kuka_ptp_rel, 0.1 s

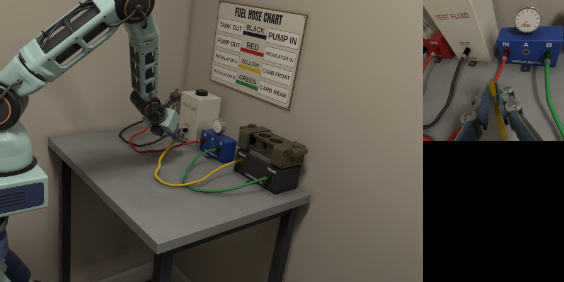R joints 27 42 39 124 -4 -26 151, 622 145 89, 71 36 -60, 45 -89 -1, 15. Torso joints 359. Base. Camera -186 -954 580, 62 71 -34, 77 -62 12

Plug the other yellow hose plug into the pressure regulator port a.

PTP_REL {A1 -3.85, A2 -0.07, A3 -2.86, A4 -1.43, A5 6.10, A6 -1.60, A7 -0.62}
GRIP(0.1)
